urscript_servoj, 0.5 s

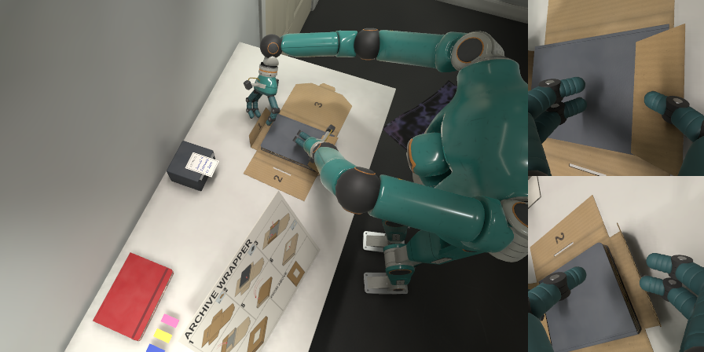R joints 58 43 -25 58 90 -81 58, 599 -221 72, 10 63 -77, 67 -61 -42, 56, tips 0 -39 137, 12 37 138, -12 31 135. L joints 114 19 -123 93 -115 6 -84, 428 -150 44, 11 -59 -80, -86 34 -37, 57, tips 0 37 136, 12 -38 138, -12 -37 138. Torso joints 468. Base. Camera 509 551 1239, 5 -44 -90, -100 -8 -2
servoj([1.0180, 0.7469, -0.4396, 1.0054, 1.5729, -1.4100, 1.0183]) # right
rq_move(142) # right
set_thumb([0.000, -0.039, 0.137]) # right
set_index([0.012, 0.037, 0.138]) # right
set_middle([-0.012, 0.031, 0.135]) # right
servoj([1.9898, 0.3361, -2.1416, 1.6166, -2.0123, 0.0964, -1.4598]) # left
rq_move(139) # left
set_thumb([0.000, 0.037, 0.136]) # left
set_index([0.012, -0.038, 0.138]) # left
set_middle([-0.012, -0.037, 0.138]) # left
set_torso([0.468])
set_base([0.000, 0.000, 0.0000])

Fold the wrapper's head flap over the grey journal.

servoj([0.9730, 0.7545, -0.4288, 1.0730, 1.5856, -1.4076, 1.0574]) # right
rq_move(138) # right
set_index([0.012, 0.038, 0.138]) # right
set_middle([-0.012, 0.035, 0.139]) # right
servoj([1.9585, 0.3438, -2.1138, 1.6102, -2.0448, 0.1289, -1.4659]) # left
rq_move(125) # left
set_thumb([0.000, 0.043, 0.139]) # left
set_index([0.012, -0.037, 0.139]) # left
set_torso([0.467])
